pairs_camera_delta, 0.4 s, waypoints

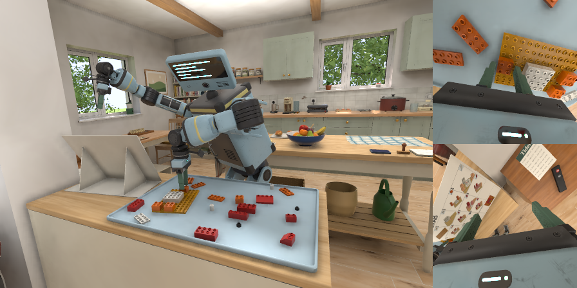R -645 -208 1239, -17 98 8, -50 -16 85, 110. L -141 174 964, 6 98 20, -19 21 -96, 39. Base. Camera 407, -5 -98 -21

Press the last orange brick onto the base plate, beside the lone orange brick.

R: position x=+0 y=+0 z=+0 | L: position x=+69 y=-14 z=-38 rotation rx=-0.1 ry=-1.3 rz=-0.2 grip=+11 | base forward=+0 left=+0 turn_left=+0.0
